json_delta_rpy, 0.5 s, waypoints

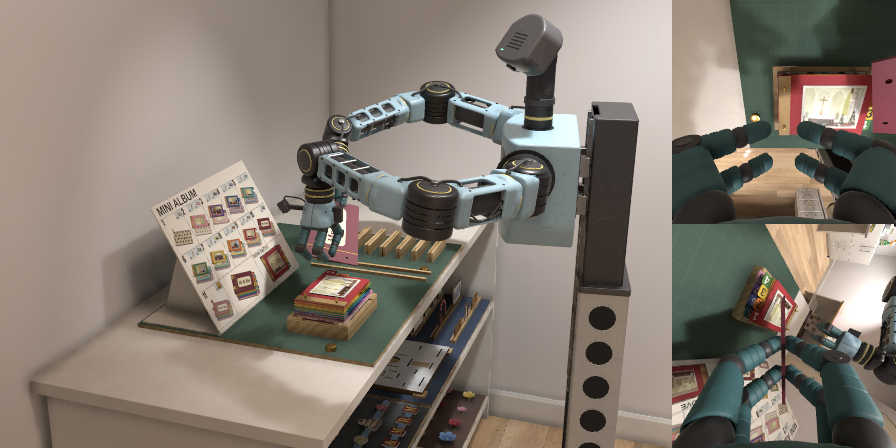R 501 25 1038, -14 82 -55, -40 46 79, 0, tips 19 -7 130, 19 6 131, -19 6 130, -19 -7 130. L 474 283 989, 0 0 -100, -15 -99 0, 21, tips 19 19 109, 19 -19 109, -19 -18 109, -19 19 109. Base. Camera 57 2023 1669, 20 -93 -32, -98 -21 0

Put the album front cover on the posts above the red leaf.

{"right": {"position": {"x": -47.0, "y": 82.4, "z": -47.4}, "rotation": {"roll": 17.5, "pitch": 17.5, "yaw": -18.4}, "thumb": {"thumb_x": 0.0, "thumb_y": 25.0, "thumb_z": -15.0}, "index": {"index_x": 0.0, "index_y": -37.6, "index_z": -29.8}, "middle": {"middle_x": 0.0, "middle_y": -35.0, "middle_z": -29.0}, "ring": {"ring_x": 0.0, "ring_y": 35.2, "ring_z": -26.7}}, "left": {"position": {"x": 0.2, "y": 0.1, "z": -0.2}, "thumb": {"thumb_x": 0.0, "thumb_y": 0.2, "thumb_z": 0.1}, "index": {"index_x": 0.0, "index_y": -0.1, "index_z": -0.1}, "middle": {"middle_x": 0.0, "middle_y": -0.1, "middle_z": -0.1}, "ring": {"ring_x": 0.0, "ring_y": 0.7, "ring_z": 0.2}}}
